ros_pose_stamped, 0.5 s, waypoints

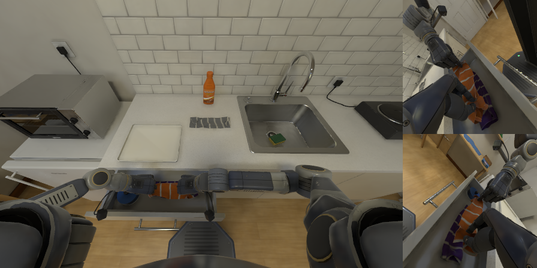R 284 61 898, 18 0 -98, 1 100 1, 0, tips 16 39 124, 18 54 126, 6 45 62, -10 43 56, -22 42 51. L 285 229 898, 18 0 -98, 1 100 0, 0, tips 13 -36 124, 17 -50 125, 6 -45 63, -10 -43 56, -22 -42 51. Base. Head 0 52. Camera 108 1 1540, 62 0 -78, 0 -100 0
right_pose: {position: {x: 0.2835, y: 0.0606, z: 0.8982}, orientation: {x: 0.005, y: 0.996, z: 0.003, w: 0.090}}
right_gripper: {position: 0.0000}
right_thumb: {thumb_x: 0.0160, thumb_y: 0.0385, thumb_z: 0.1239}
right_index: {index_x: 0.0176, index_y: 0.0541, index_z: 0.1265}
right_middle: {middle_x: 0.0064, middle_y: 0.0452, middle_z: 0.0625}
right_ring: {ring_x: -0.0103, ring_y: 0.0433, ring_z: 0.0559}
right_little: {little_x: -0.0219, little_y: 0.0419, little_z: 0.0509}
left_pose: {position: {x: 0.2850, y: 0.2287, z: 0.8978}, orientation: {x: 0.004, y: 0.996, z: -0.001, w: 0.088}}
left_gripper: {position: 0.0000}
left_thumb: {thumb_x: 0.0134, thumb_y: -0.0356, thumb_z: 0.1237}
left_index: {index_x: 0.0171, index_y: -0.0503, index_z: 0.1253}
left_middle: {middle_x: 0.0064, middle_y: -0.0447, middle_z: 0.0629}
left_ring: {ring_x: -0.0097, ring_y: -0.0432, ring_z: 0.0557}
left_little: {little_x: -0.0218, little_y: -0.0415, little_z: 0.0509}
base: {forward: 0.0000, left: 0.0000, turn_left: 0.000}
head: {pan: -0.001, tilt: 0.900}

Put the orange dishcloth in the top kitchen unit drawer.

right_pose: {position: {x: 0.2857, y: 0.0551, z: 0.9640}, orientation: {x: 0.005, y: 0.999, z: -0.002, w: 0.049}}
right_gripper: {position: 0.0003}
right_thumb: {thumb_x: 0.0168, thumb_y: 0.0576, thumb_z: 0.1160}
right_index: {index_x: 0.0202, index_y: 0.0295, index_z: 0.1156}
right_middle: {middle_x: 0.0064, middle_y: 0.0444, middle_z: 0.0626}
right_ring: {ring_x: -0.0108, ring_y: 0.0437, ring_z: 0.0554}
right_little: {little_x: -0.0213, little_y: 0.0414, little_z: 0.0513}
left_pose: {position: {x: 0.2876, y: 0.2253, z: 0.9630}, orientation: {x: 0.005, y: 0.999, z: -0.001, w: 0.047}}
left_thumb: {thumb_x: 0.0169, thumb_y: -0.0532, thumb_z: 0.1175}
left_index: {index_x: 0.0202, index_y: -0.0299, index_z: 0.1159}
left_middle: {middle_x: 0.0064, middle_y: -0.0445, middle_z: 0.0627}
left_ring: {ring_x: -0.0098, ring_y: -0.0435, ring_z: 0.0556}
left_little: {little_x: -0.0214, little_y: -0.0410, little_z: 0.0516}
